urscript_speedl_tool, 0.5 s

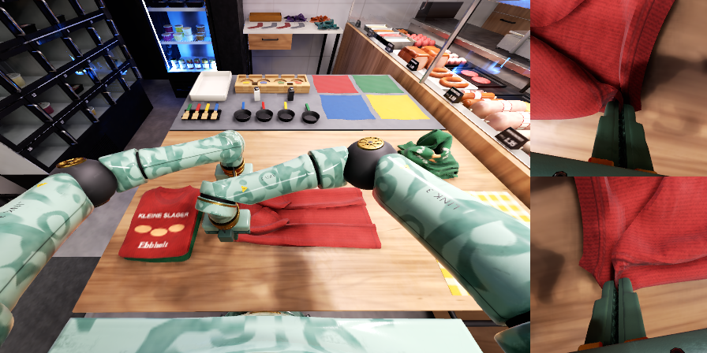R -92 514 186, 1 100 0, 100 -1 0, 3. L -92 521 346, 1 100 -1, -100 1 -1, 3. Base. Head 0 52. Camera 1351, 0 78 62, 100 0 0

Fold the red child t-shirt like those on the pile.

speedl(in_tool([0.000, -0.003, 0.003, 0.02, -0.01, 0.00]), a=5) # right
rq_move(255) # right
speedl(in_tool([-0.001, 0.003, 0.002, -0.01, 0.01, 0.00]), a=5) # left
rq_move(255) # left
set_base([0.000, 0.000, 0.000])
set_head([0.00, 0.00])
